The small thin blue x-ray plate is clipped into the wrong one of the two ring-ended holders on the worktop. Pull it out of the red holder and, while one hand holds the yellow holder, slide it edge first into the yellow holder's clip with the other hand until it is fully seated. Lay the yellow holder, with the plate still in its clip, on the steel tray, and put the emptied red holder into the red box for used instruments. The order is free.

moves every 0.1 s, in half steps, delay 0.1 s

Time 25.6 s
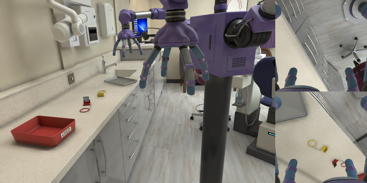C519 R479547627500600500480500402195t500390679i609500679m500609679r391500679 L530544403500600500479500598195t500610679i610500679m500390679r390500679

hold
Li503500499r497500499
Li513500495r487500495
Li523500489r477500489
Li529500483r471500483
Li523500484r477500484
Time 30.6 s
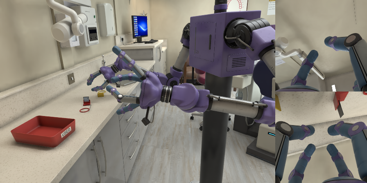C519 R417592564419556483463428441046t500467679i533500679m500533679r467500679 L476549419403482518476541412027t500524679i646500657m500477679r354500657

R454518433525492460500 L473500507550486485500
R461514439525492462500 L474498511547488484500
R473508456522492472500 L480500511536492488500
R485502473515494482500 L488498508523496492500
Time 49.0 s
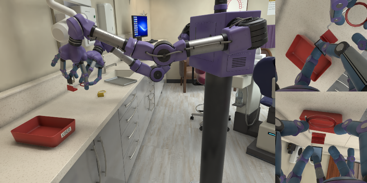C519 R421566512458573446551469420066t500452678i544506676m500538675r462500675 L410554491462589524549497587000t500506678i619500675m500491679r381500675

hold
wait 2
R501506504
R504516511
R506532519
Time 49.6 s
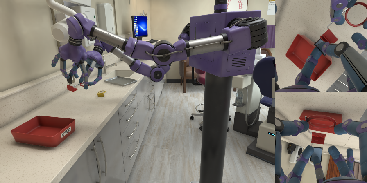C519 R421566512458573446551469420066t500452678i544506676m500538675r462500675 L410554491462589524549497587000t500506679i616500676m500491679r384500676

R506546525500504500500
R503572520496510495500
R496592508491516492500
R489608493489524491500
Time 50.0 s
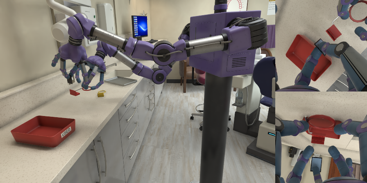C519 R422576516458573447548468418066t500452678i544506676m500538675r462500675 L410554491462589524549497587000t500506679i616500676m500491679r384500676

R487614485491526492500
R489604485494522494500
R492586490495516497500
R498560494
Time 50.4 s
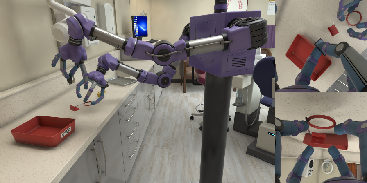C519 R419599514454573449532460414066t500452678i544506676m500538675r463500675 L410554491462589524549497587000t500506679i616500676m500491679r384500676

R501538497
R500520500
R500510500
hold
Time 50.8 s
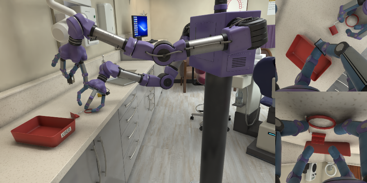C519 R419608513452572450529459414066t500452678i544506676m500538675r463500675 L410554491462589524549497587000t500506679i616500676m500491679r384500676

hold
Ri493496498
Rt500503499i497496499m500504501r496500501
Rt500497500i505496501m500512503r488500503
Rt500493501i511496502m500517504r483500504
Rt500492502i513496503m500514503r485500503
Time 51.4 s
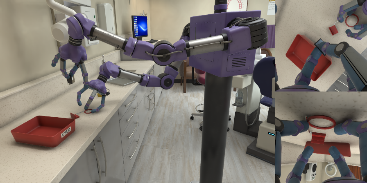C519 R419609513452572450529459414070t500452678i544506676m500541676r459500676 L410554491462589524549497587000t500506679i616500676m500491679r384500676

Rt500492501i512495502
R500504500t500494501i511494502
Rt500497500i512493502
Rt500501500i513493502
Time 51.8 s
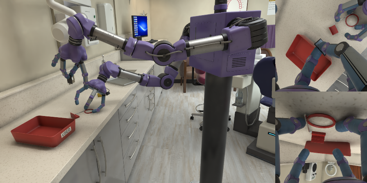C519 R419608513452572450529458414092t500443679i550504677m500555679r445500679 L410554491462589524549497587000t500506679i616500676m500491679r384500676

R501506502i514493502
R501504502t500502500i514493503
R501502502i515493503
R501500502
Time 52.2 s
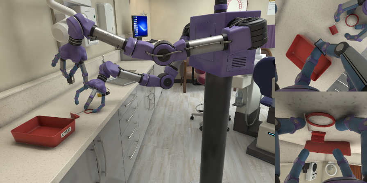C519 R419607513452572449529458414092t500444679i552501678m500555679r444500679 L410554491462589524549497587000t500506679i616500676m500491679r384500676

R501498502i514494502
R499492503t500497500i517494501m500504500r497500500
R498478507502498499500
R497466518502494499500i513497500m500503500
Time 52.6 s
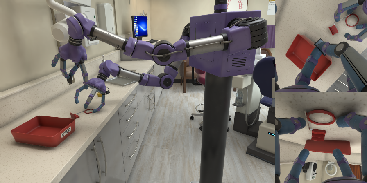C519 R419606513452572450529458414092t500444679i559498680m500556679r444500679 L410554491462589524549497587000t500506679i616500676m500491679r384500676

R492464540501486497500i504500500
R488470565503478495500i492504499
R484482596503470495500i489505499
R483492620502464493500i490504499
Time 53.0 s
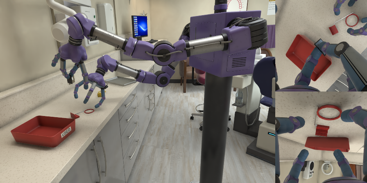C519 R418599521458574447535459416098t500441679i569496680m500559679r441500679 L410554491462589524549497587000t500506679i616500676m500491679r384500676

R486494635502464493500
R489492639499464492500
R495490637497466492500
R497488638496468493500
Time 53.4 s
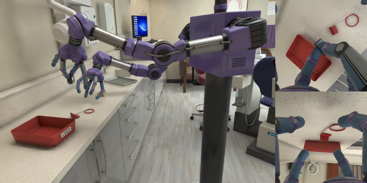C519 R416598548476576439554458427098t500441679i560500679m500559679r441500679 L410554491461589524549497587000t500506679i616500676m500491679r384500676

R503490636494470494500
R509492634494474494500
R515500634496476495500
R520506630497476497500
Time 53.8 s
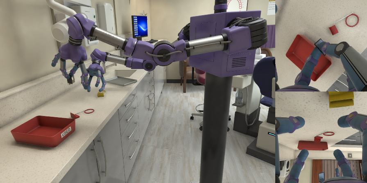C519 R417596576494574433567453442098t500441679i559500679m500559679r441500679 L410554491461589524549497587000t500506679i616500676m500491679r384500676

R524510616496480499500
R526510597496484499500
R521508569498490501500
R514504542500494500500
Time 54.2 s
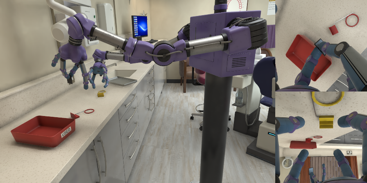C519 R422597601505571430574450455098t500441679i559500679m500559679r441500679 L410554491462589524549497587000t500506679i616500676m500491679r384500676

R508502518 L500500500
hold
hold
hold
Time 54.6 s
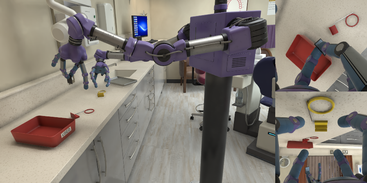C519 R424598607507570429575450457098t500441679i559500679m500559679r441500679 L410554491462589524549497587000t500506679i616500676m500491679r384500676

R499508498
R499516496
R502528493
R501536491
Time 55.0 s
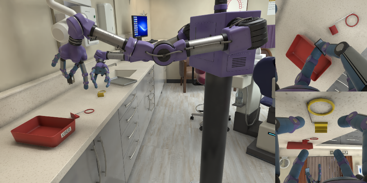C519 R424600606507571430575450457098t500441679i559500679m500559679r441500679 L410554491462589524549497587000t500506679i616500676m500491679r384500676

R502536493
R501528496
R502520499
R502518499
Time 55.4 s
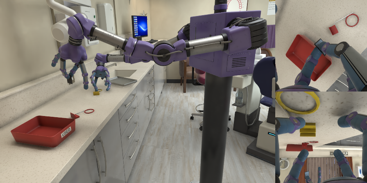C519 R424606605507571429576450457095t500444678i559500679m500559679r441500679 L410554491462589524549497587000t500506679i616500676m500491679r384500676

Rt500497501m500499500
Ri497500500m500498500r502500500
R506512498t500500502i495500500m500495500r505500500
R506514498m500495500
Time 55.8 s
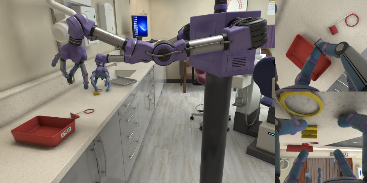C519 R424607605506571430576451457090t500448677i559500679m500558679r442500679 L410554491462589524549497587000t500506679i616500676m500491679r384500676

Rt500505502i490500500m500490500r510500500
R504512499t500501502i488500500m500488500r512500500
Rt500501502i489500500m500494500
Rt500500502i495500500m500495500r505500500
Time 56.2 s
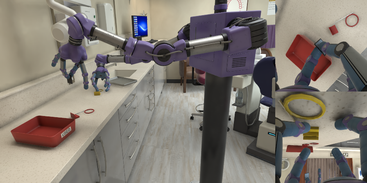C519 R424608605506571430576451457072t500457677i549500679m500549679r451500679 L410554491462589524549497587000t500506679i616500676m500491679r384500676

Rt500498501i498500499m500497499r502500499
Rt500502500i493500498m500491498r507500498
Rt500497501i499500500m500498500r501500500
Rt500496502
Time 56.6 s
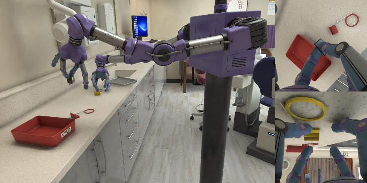C519 R424608605506571430576451457062t500461677i543500678m500542678r458500678 L410554491462589524549497587000t500506679i616500676m500491679r384500676

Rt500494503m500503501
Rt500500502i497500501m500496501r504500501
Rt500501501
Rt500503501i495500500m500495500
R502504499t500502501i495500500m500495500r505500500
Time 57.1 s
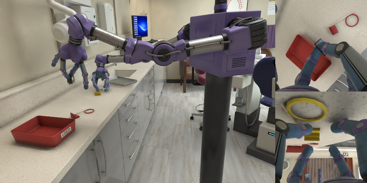C519 R424608605506571430575451457057t500463678i540500679m500539679r460500679 L410554491462589524549497587000t500506679i616500676m500491679r384500676

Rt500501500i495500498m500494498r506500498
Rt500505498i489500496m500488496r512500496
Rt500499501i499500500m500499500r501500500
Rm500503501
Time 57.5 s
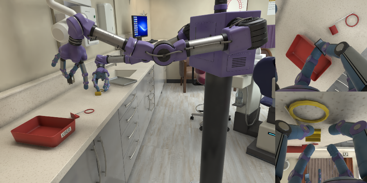C519 R424609605507571430575450457046t500467678i533500677m500532678r468500678 L410554491462589524549497587000t500506679i616500676m500491679r384500676

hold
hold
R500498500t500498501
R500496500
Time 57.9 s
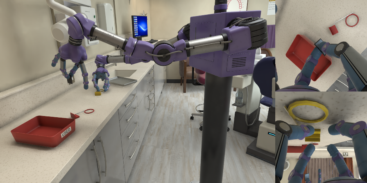C519 R425609605507571430575450457048t500467678i535500679m500534679r466500679 L410554491462589524549497587000t500506679i616500676m500491679r384500676

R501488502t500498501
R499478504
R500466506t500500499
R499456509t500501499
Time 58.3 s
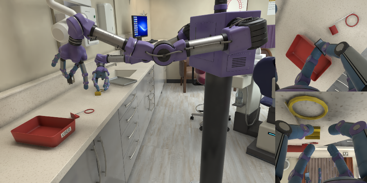C519 R425606605507571430575450457051t500465679i535500679m500535679r466500679 L410554491462589524549497587000t500506679i616500676m500491679r384500676

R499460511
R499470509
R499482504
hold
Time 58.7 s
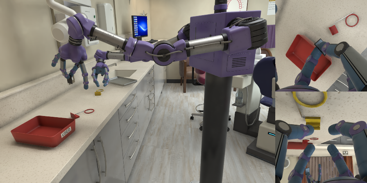C519 R424598607507571430575450457050t500465679i535500679m500535679r466500679 L410554491462589524549497587000t500506679i616500676m500491679r384500676

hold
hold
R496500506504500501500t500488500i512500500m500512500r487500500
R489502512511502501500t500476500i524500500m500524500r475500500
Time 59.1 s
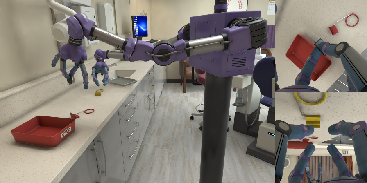C519 R424597607507571430575450457050t500465679i535500679m500535679r466500679 L410554491462589524549497587000t500506679i616500676m500491679r384500676

R482502521517506501500
R477504527520506502500t500487500
R479500526518506503500
R485500518515504501500
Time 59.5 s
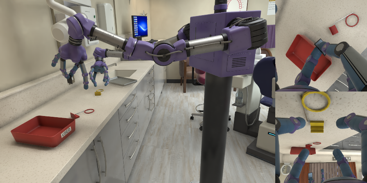C519 R421598612504578437574455450095t500442679i557500679m500557679r443500679 L410554491462589524549497587000t500506679i616500676m500491679r384500676

R493500511
R497500503
hold
hold
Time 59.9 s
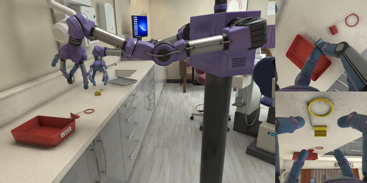C519 R419598614503582442574459446098t500441679i559500679m500559679r441500679 L410554491462589524549497587000t500506679i616500676m500491679r384500676

hold
R499508498
R501518496500502500500
R501530491
R501538491
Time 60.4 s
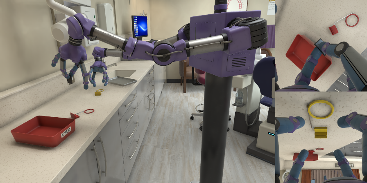C519 R419601614503582443573459445098t500441679i559500679m500559679r441500679 L410554491462589524549497587000t500506679i616500676m500491679r384500676

R499538492
R500532494
R499520496
R500512500
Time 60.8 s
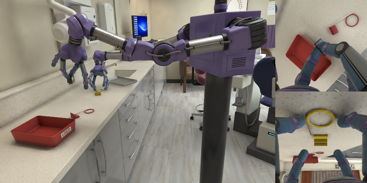C519 R419608612503582442573459445098t500442679i559500679m500559679r441500679 L410554491462589524549497587000t500506679i616500676m500491679r384500676

hold
R502506499
Rt500497501
Rt500499501i500499500m500499500r501500500
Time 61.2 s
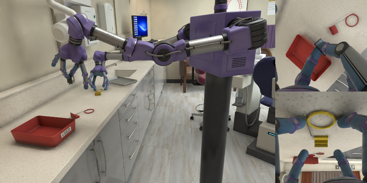C519 R419608612502582443573460445096t500443678i558501678m500559679r441500679 L410554491462589524549497587000t500506679i616500676m500491679r384500676

R502506499t500504500i493499499m500493499r508500499
Rt500508498i487499497m500486497r514500497
Rt500510498i484500497m500484497r516500497
R501504497t500501501i499500501m500499501r501500501
R502504499t500500501i499499501m500501501r499500501
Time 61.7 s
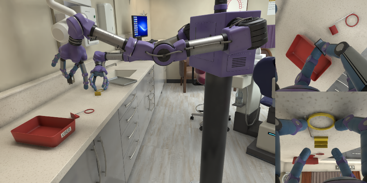C519 R419609612502582443573460445077t500450677i550501677m500547676r453500677 L410554491462589524549497587000t500506679i616500676m500491679r384500676

R502506499t500503500i494498499m500497500r503500500
Rt500504499i491498498m500493498r507500498
Rt500503500i494498499m500496499r505500499
Rt500500501i497497500m500501501r500500501
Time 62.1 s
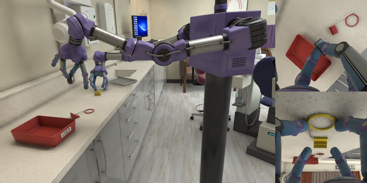C519 R419609612502582443573460445072t500453677i549503678m500544677r456500677 L410554491462589524549497587000t500506679i616500676m500491679r384500676

Rt500503500i493496499m500498500r502500500
Rt500507498i487496496m500492497r508500497
Rt500508498i486496496m500490497r510500497
hold
Rm500497499
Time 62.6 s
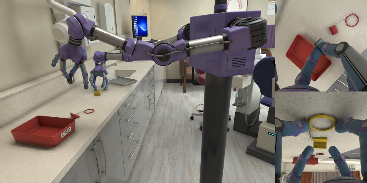C519 R419609612502582443573460445063t500454677i547506678m500537675r463500675 L410554491462589524549497587000t500506679i616500676m500491679r384500676

hold
hold
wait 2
R502500499
R502490499
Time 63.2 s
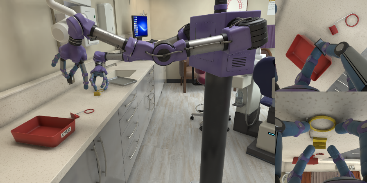C519 R419609612502582443573460445060t500455677i546507678m500534674r467500674 L410554491462589524549497587000t500506679i616500676m500491679r384500676

R501478502
R500466506
R499456511
R499458511
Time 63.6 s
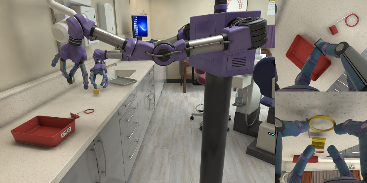C519 R419604613502582443573460445061t500454678i545507677m500534674r467500674 L410554491462589524549497587000t500506679i616500676m500491679r384500676

R501468508
R501482504
hold
hold
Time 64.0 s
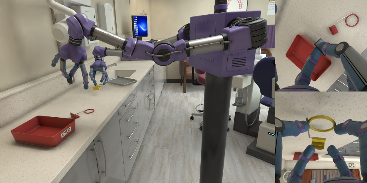C519 R419598615502582443573459445061t500454678i545507677m500534674r467500674 L410554491462589524549497587000t500506679i616500676m500491679r384500676

R500500500
hold
R499500498
R496502487502500499500
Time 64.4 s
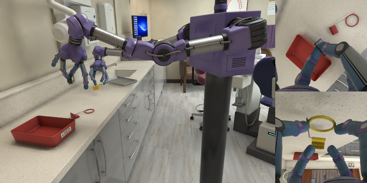C519 R419598615502582442573459445061t500454678i545507677m500534674r467500674 L410554491462589524549497587000t500506679i616500676m500491679r384500676

R492504469504502501500
R490508438506506504500
R490510413508510506500
R498512391508512506500
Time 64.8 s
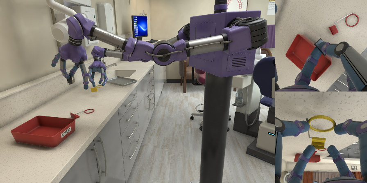C519 R417599605499584445572463442061t500454678i545507677m500534674r467500674 L410554491462589524549497587000t500506679i616500676m500491679r384500676

R503510381506512506500
R515508373503514509500
R521504367501518510500
R528498362499520511500
